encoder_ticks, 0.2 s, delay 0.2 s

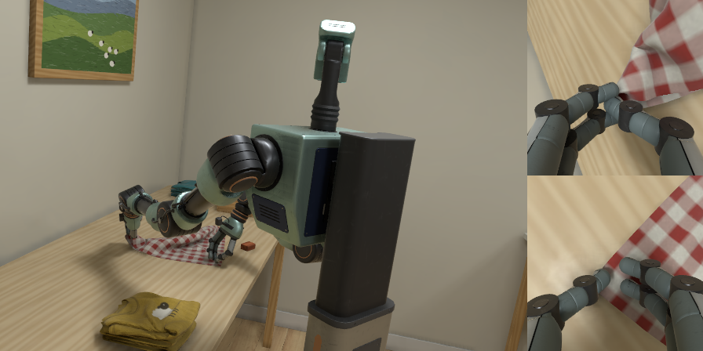R joints 18 -7 90 18 -100 4, 538 -99 27, 12 42 -90, 99 2 13, 8, tips 0 -13 145, 12 12 147, -12 12 146. L joints 47 -7 42 18 -48 -19, 786 91 64, 63 -34 -70, -71 11 -70, 0, tips 0 -1 141, 12 -5 146, -12 3 142. Torso joints 711. Base. Camera -726 885 646, 72 -66 -19, -65 -75 12
2258,1973,3071,2258,912,2089,8,0,-13,145,12,12,147,-12,12,146,2577,1972,2531,2255,1502,1834,0,0,-1,141,12,-5,146,-12,3,142,711,0,0,2048

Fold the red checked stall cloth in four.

2307,1966,3014,2235,863,1988,17,0,-18,145,12,17,146,-12,17,147,2577,1972,2531,2255,1503,1834,0,0,-16,131,12,12,136,-12,13,137,711,0,0,2048
